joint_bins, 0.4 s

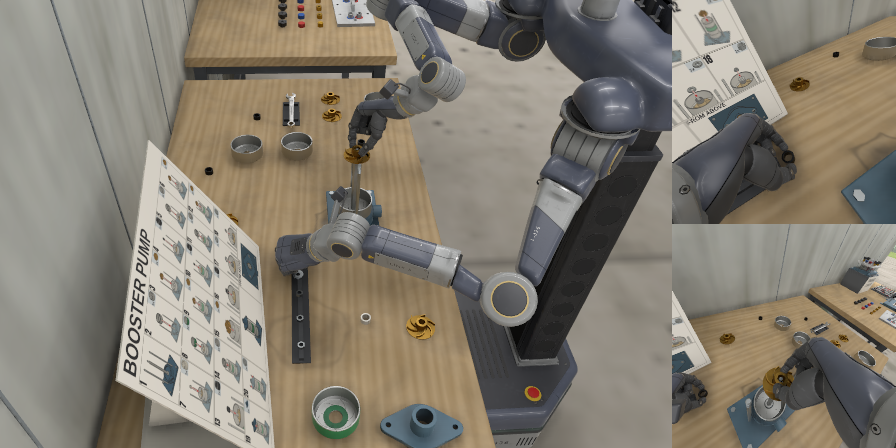R joints 4 104 -94 103 68 -108 158, 453 2 216, 32 22 -92, 55 -83 0, 7, tips 15 35 124, 15 68 125, 7 45 63, -10 43 56, -22 41 51. L joints 45 51 -75 76 60 -51 19, 592 135 15, -7 -39 -92, -98 17 0, 11, tips 15 -28 124, 15 -66 125, 6 -43 74, -10 -40 66, -21 -39 60. Torso joints 550. Base. Camera 586 985 959, -6 -71 -70, -100 7 2

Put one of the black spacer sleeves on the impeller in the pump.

128 127 122 128 127 133 131 0 128 128 128 128 128 128 128 128 128 128 128 128 128 128 128 128 128 128 127 128 128 128 15 128 126 128 128 130 128 128 128 128 128 128 128 128 128 128 128 128 128 128
